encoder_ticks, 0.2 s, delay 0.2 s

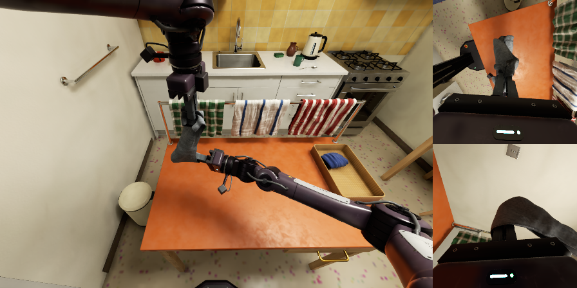R joints 44 36 -74 92 -2 20 -61, 536 91 1129, 31 95 0, -36 12 93, 4. L joints 144 7 -131 83 -66 56 50, 518 64 1331, 0 0 -100, 95 -31 0, 6. Torso joints 893. Base. Head 0 46. Camera 138 -1 1605, 69 0 -72, 0 -100 0
2545,2453,1211,3095,2023,2277,1348,4,3688,2126,553,2995,1298,2690,2621,6,893,0,0,2048,2048,2570

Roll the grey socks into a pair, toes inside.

2588,2464,1154,3103,2067,2270,1188,6,3685,2128,554,2998,1300,2685,2622,0,893,0,0,2048,2048,2570
